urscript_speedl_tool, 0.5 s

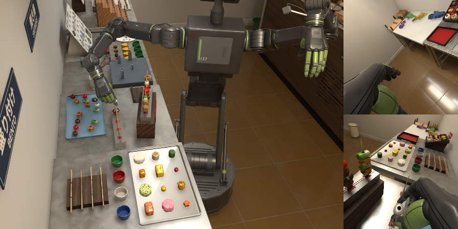R -247 991 1322, 40 91 9, 22 0 -98, 14, tips 15 25 125, 15 64 126, 7 44 68, -10 41 61, -21 40 55. L 503 608 1060, 0 100 0, 5 0 100, 96, tips 15 12 123, 21 -106 124, 4 -106 125, -13 -107 122, -28 -104 102. Base. Camera 1161, 2 63 78, 100 -3 0

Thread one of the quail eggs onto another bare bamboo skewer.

speedl(in_tool([-0.061, -0.001, 0.134, 0.00, 0.00, 0.00]), a=5) # right
rq_move(254) # right
set_thumb([0.000, 0.000, 0.000]) # right
set_index([0.000, 0.000, 0.000]) # right
set_middle([0.000, 0.000, 0.000]) # right
set_ring([0.000, 0.000, 0.000]) # right
set_little([0.000, 0.000, 0.000]) # right
speedl(in_tool([0.001, 0.000, 0.000, 0.00, 0.00, 0.00]), a=5) # left
rq_move(0) # left
set_thumb([0.000, 0.000, 0.000]) # left
set_index([0.000, 0.000, 0.000]) # left
set_middle([0.000, 0.000, 0.000]) # left
set_ring([0.000, 0.000, 0.000]) # left
set_little([0.000, 0.000, 0.000]) # left
set_base([0.000, 0.000, 0.000])
